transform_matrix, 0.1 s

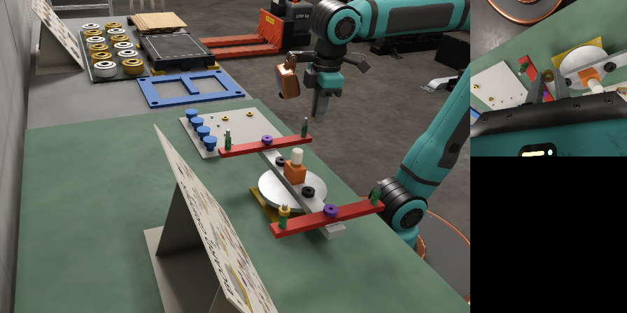R 401 -24 188, 0 -2 -100, 22 98 -2, 20. Base. Camera 942 716 632, -34 -77 -54, -92 38 4
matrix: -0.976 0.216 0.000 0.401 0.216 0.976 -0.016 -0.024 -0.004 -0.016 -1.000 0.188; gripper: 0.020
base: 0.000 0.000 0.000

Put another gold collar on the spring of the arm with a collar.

matrix: -0.976 0.216 0.001 0.397 0.216 0.976 -0.004 0.052 -0.002 -0.004 -1.000 0.188; gripper: 0.015
